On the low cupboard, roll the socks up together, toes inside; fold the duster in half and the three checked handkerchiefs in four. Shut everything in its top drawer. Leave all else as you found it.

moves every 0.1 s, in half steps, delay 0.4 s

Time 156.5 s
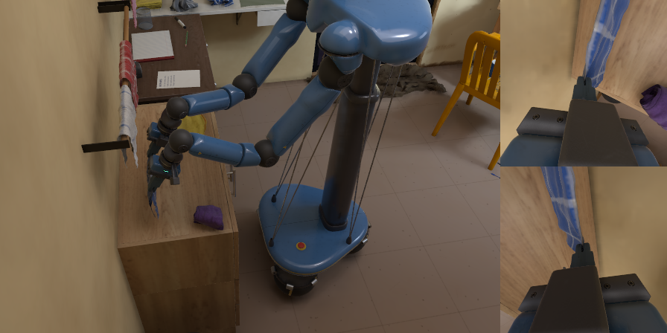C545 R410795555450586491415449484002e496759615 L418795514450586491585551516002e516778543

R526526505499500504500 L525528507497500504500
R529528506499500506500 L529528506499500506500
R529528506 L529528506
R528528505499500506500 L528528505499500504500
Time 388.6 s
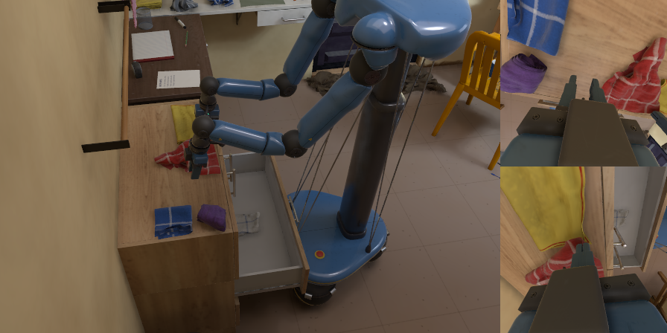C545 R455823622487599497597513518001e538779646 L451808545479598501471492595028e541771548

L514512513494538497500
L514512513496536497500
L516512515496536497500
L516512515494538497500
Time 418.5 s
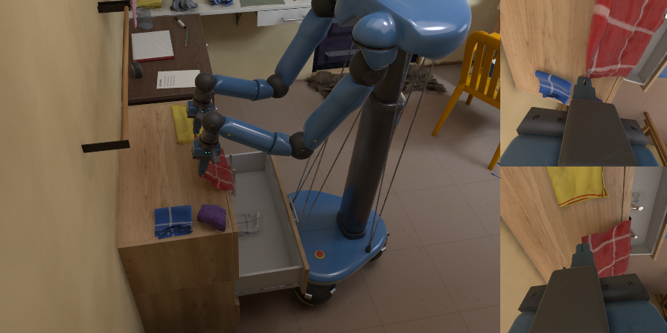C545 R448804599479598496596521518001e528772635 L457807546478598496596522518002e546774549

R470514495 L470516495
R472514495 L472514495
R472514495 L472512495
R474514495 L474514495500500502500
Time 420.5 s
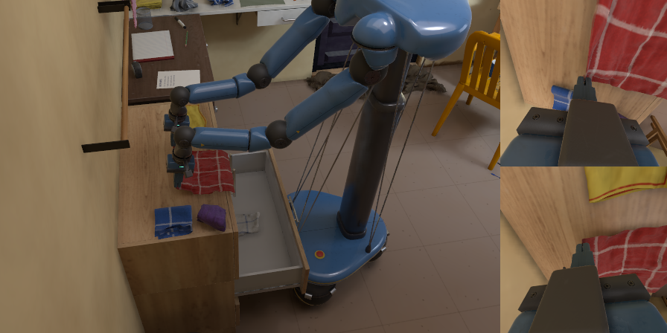C545 R426816595480598496596521518001e511757629 L435819542479598496596521518002e527760547

R486500497 L492500499
R470498495502500502500 L484500497
R469496494 L482498497500500502500
R476498496500500502500 L488500498
R484498499 L494498499
R492494499500500502500 L496496501500500502500
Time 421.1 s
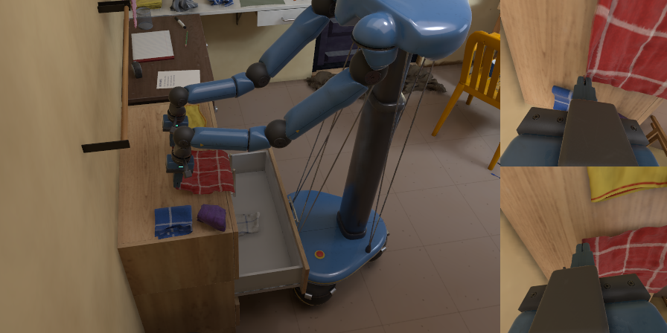C545 R424816595480598496596521518001e510756629 L434819542479598496596521518002e527759547

R500490500499500504500 L502492500
R506486499 L508488501499500504500
R516480501499500504500 L514480501
R522470502 L520474502500500502500
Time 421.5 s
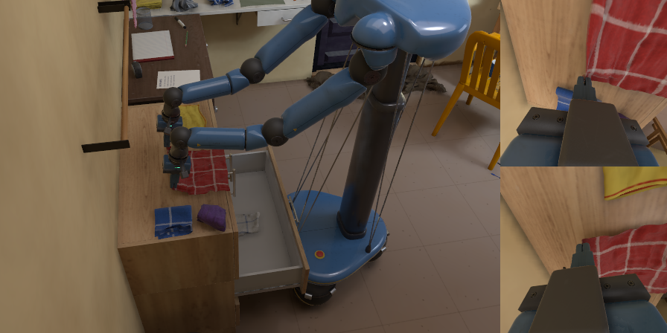C545 R419816594478598496596522518001e505750627 L432819541478598496596522518002e524757547

R530468505499500504500 L524470502499500504500
R531468506 L528472505
R536476504500500502500 L528478505499500504500
R534482504499500504500 L528484505
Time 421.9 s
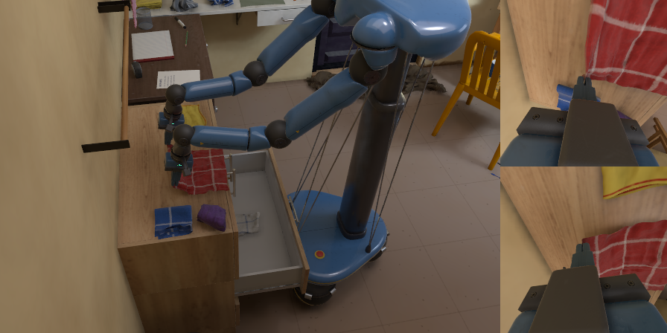C545 R420813594476597496595524518001e508753628 L433816542476597496595524518002e527760547

R535490506499500506500 L530490505497500506500
R535494506501500508500 L530494505497500508500
R539498507501500508500 L531496506499500508500
R541496508499502508500 L533496506499500508500
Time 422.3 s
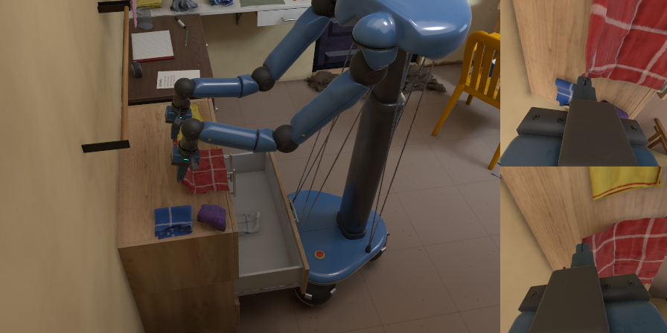C545 R428806595473596495595527518001e515761630 L439810543473596495595527518002e533765548

R543496508498502510500 L537498507498500510500
R545498508498500510500 L537498507498500510500
R543500508499500508500 L535498506499500508500
R539500507499500508500 L533500506499500508500
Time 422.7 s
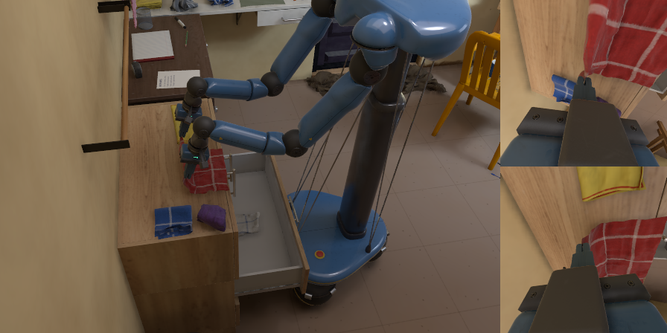C545 R436805597467594495593533518001e524769633 L446808544468594494593533517002e541771549

R537504507498500510500 L533504506498500510500
R539510507498500510500 L533508506498500510500
R539516507498500510500 L534514504498500510500
R537522507498500510500 L534520504498500510500
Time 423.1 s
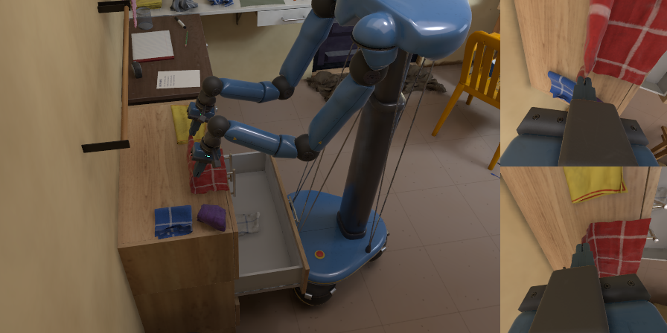C545 R446804598461592493590540516001e535776637 L454808545461592493590540517002e552777550

R536526504498500510500 L533522506498500510500
R536528504498500510500 L532524504498500510500
R531528506498500510500 L528524503498500512500
R528526505498500510500 L526524505498500510500
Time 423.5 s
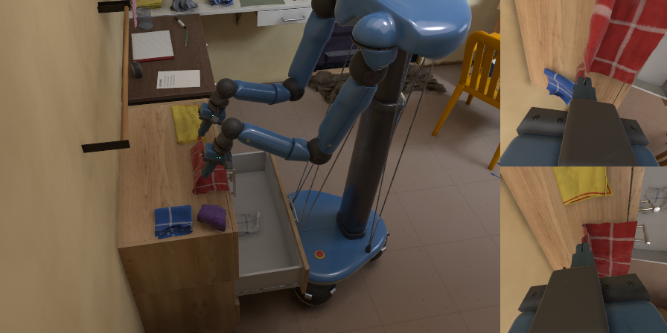C545 R454807600454588492587547516001e546781641 L462810546454589491587546516002e563781550

R526524505498500510500 L524520504499500508500
R524522504499500508500 L520518504499500508500
R522520504499500506500 L518518503499500508500
R520520504499500506500 L520516504499500508500
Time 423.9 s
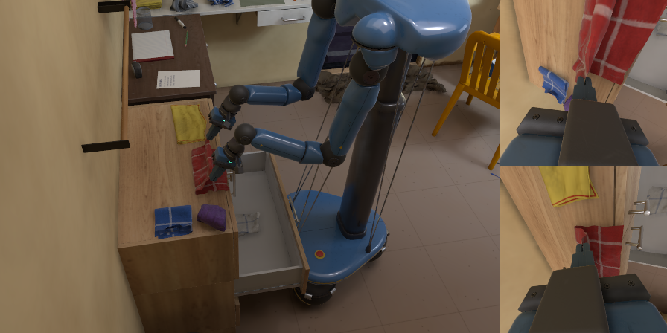C545 R461812601448585491584553515001e557784647 L468815547448585490584553515002e576784550

R520520504499500506500 L520516504499500506500
R520518504499500506500 L518516503499500506500
R516518503499500508500 L516516503499500506500
R516518503499498506500 L514514503499500506500
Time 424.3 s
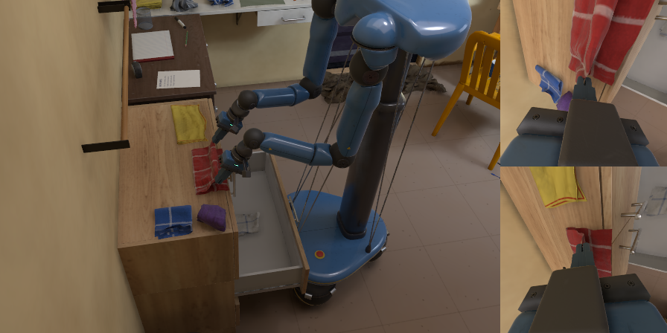C545 R467818602442581490580559515001e565785651 L473820548443581489580558515002e584785550

R514518503499500506500 L512514502499500506500
R512518502499500506500 L512516502499500508500
R510518502499500506500 L510514502499500508500
R508516501499500506500 L508512501499500506500
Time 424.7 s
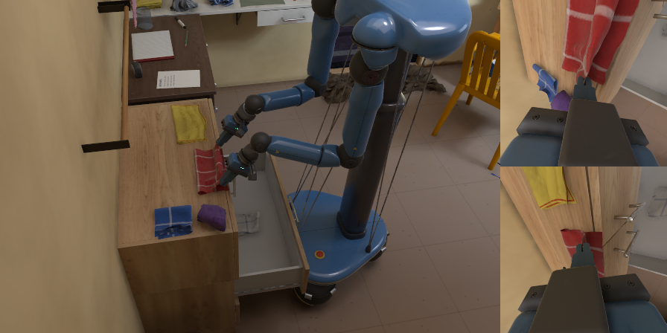C545 R471822603438578489577563514001e571786655 L477824549439578489577562514002e591786550

R504508501
R502502500500500502500
hold
L500500500
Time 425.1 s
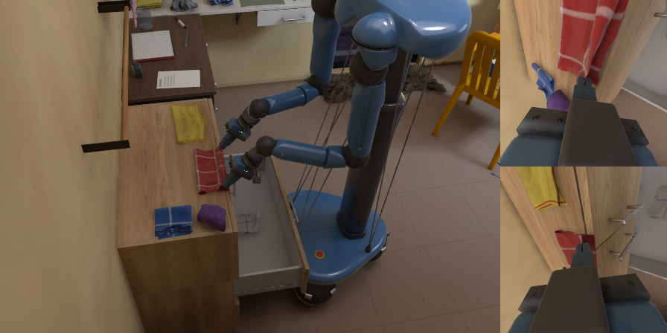C545 R473826603435575488574566514001e574785658 L479827549435575488574566514002e596785549

L500500500
hold
R500500502
hold
hold
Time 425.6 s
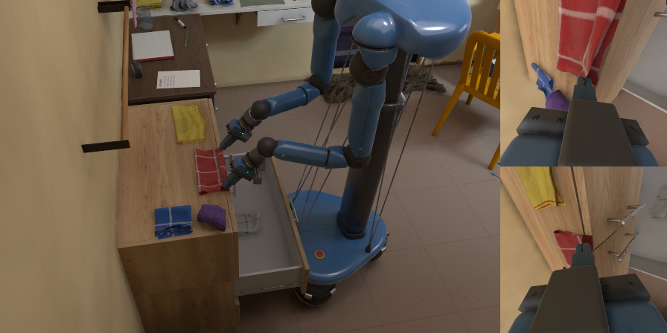C545 R473827603434574488573567514001e575785659 L479827549435575488573567514002e597785549

hold
R500500500500500500517 L500500500500500500516
hold
hold
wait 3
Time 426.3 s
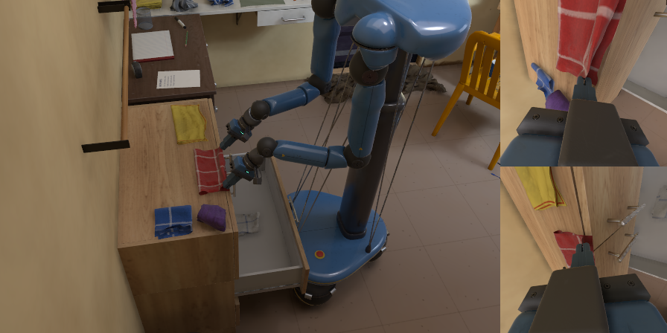C545 R473827603434574488573567514001e575785659 L479827549435575488573567514002e597785549

hold
hold
R504500501 L504500501
R512500502 L512500502
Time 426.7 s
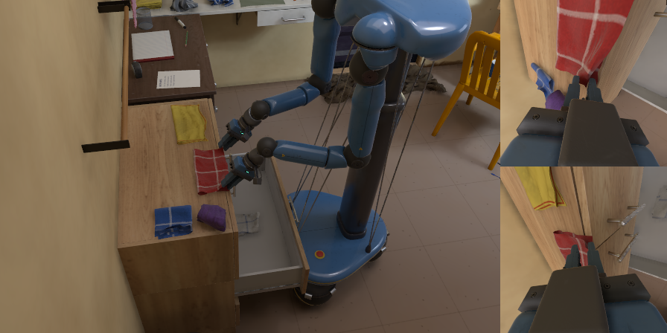C545 R473827603434574488573567514018e575785659 L479828549435575488573567514018e597785549

R520500504 L520500504
R524500504 L524500504
R526498505 L528498505
R530494505 L530494505
R530484505 L530484505
R528472505 L528472505
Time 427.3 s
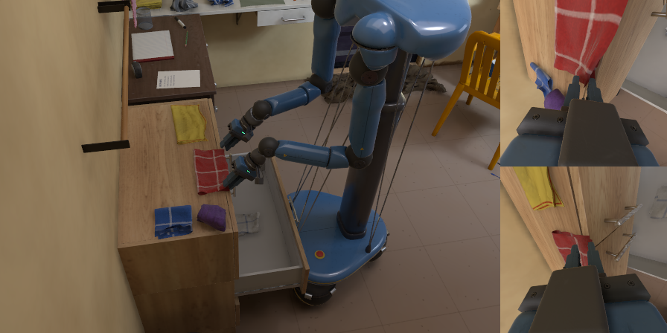C545 R475827604434574488573567514018e577785660 L481828550435575488573567513018e599785549

R523472510500500498522 L517468507505494497531
R518484524501500492500 L504474511512484492500
R514492533502500490500 L493480515516476489500
R514496537502500490500 L489480518519474487500
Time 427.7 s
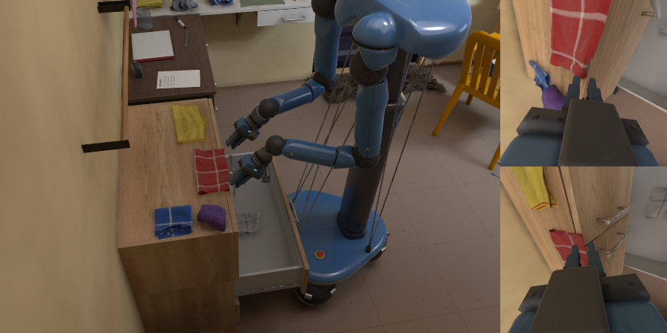C545 R482825605434574488573567514018e581785664 L488826551434574488573567513018e605784548

R514498537502500488500 L489482518519474485500
R516498537502500488500 L489484518519474485500
R516498537502500490500 L489484518521474486500
R516498537502500490500 L487484518521474487500
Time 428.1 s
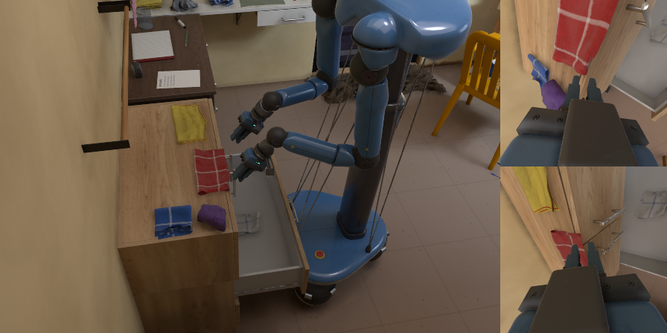C545 R486821608437576488575564514018e585784667 L490821553438578487574563523018e603785547

R515498539502500490500 L487488518519476487500
R515500541502500490500 L486490520519476485500
R515502541502500488500 L484490519517474487500
R517502542502502488500 L484492519514472490500
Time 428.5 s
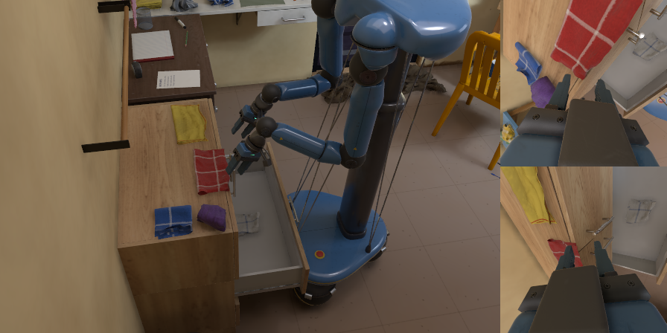C545 R490821618444582489581557515040e589783667 L487816557451586488572548550049e591786550

R517500542504502489500 L482494519514470492500
R516502544504500487500 L480494519514468492500
R516502544503500486500 L480494519512468492500
R516504546503500486500 L478494518512468492500
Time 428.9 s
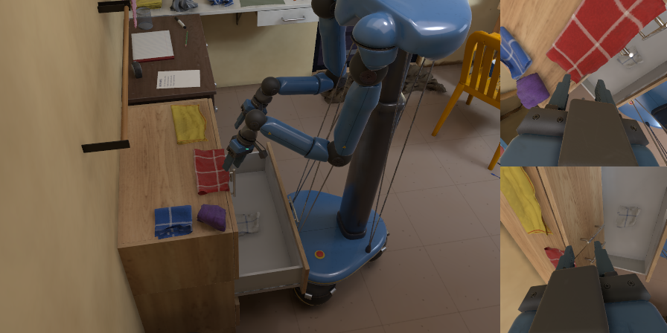C545 R493821627451587490585550516040e593782666 L483814562462592492565533569049e580785552

R516504546503500486500 L476494520511470494500
R516504548502500488500 L476496520511470494500
R516504548502500488500 L476496520512468492500
R517504550504500487500 L474496522512468492500
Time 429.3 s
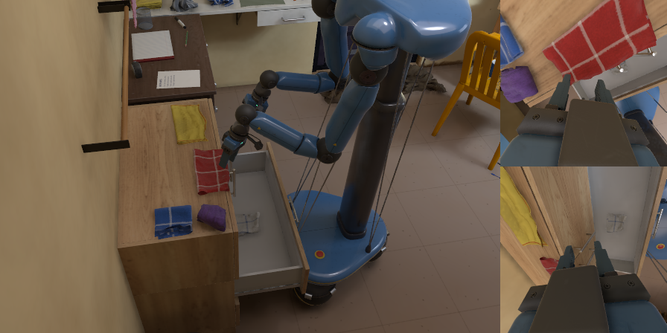C545 R497821636459591492590541516040e596782663 L479813566470595493547521585049e571783554

R512502537504500491500 L479498516509476496500
R505502517
R501500504500500498500
L502500500500500500500
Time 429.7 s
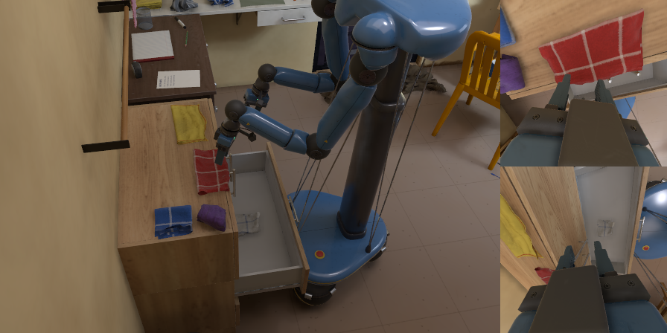C545 R500822647469595494593532517040e597782658 L474812570477597495526511596049e561781556

L500500500
hold
L494502513500498498503
L483506540501492494500
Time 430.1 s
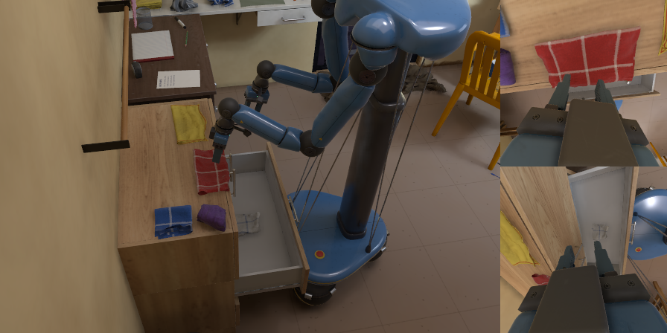C545 R502823652473596495594528518040e596782656 L471812573479598496516507599049e557779557

L476508555501488494500
L475510558503488494500
L478512555503488492500
L479512549503488492500
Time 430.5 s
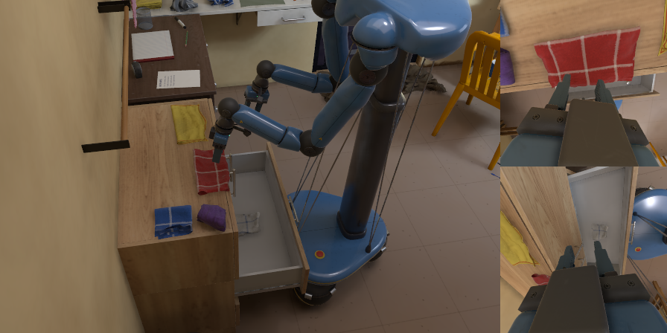C545 R502823652473596495595527518040e596782656 L471812573479598496515507599049e556779558

L482514543503488494500
L483516540501488494500
L485518538501488494500
L488518534503488492500
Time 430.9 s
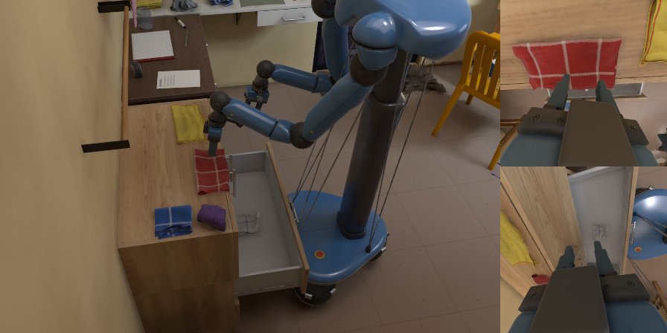C545 R502823652473596495595527518040e596782656 L466814584485599496507505600052e548774564

L489518526503488492500
L490520523503490494500
L492522519503490494500
L496520513503488492500
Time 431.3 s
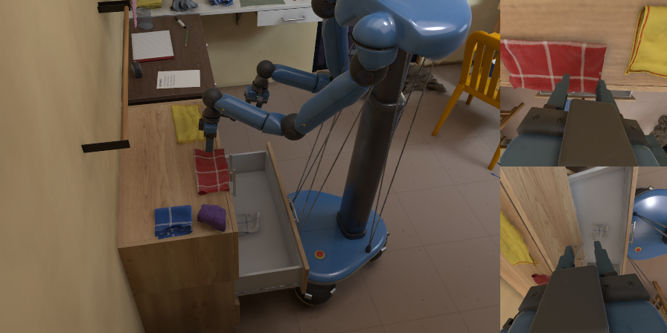C545 R502823652473596495595527518040e596782656 L462818595491600496497504600052e541768569

L499522508501490494500
L501524504501492496500
L502526500
L500526500
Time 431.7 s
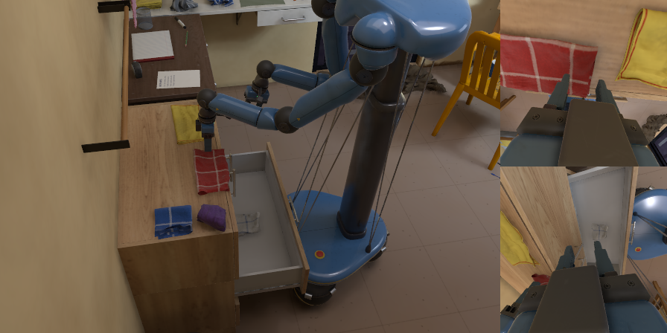C545 R502823652473596495595527518040e596782656 L459823600497600497488502599052e535763572

L500524500
L500518500
L500512500
L500508500
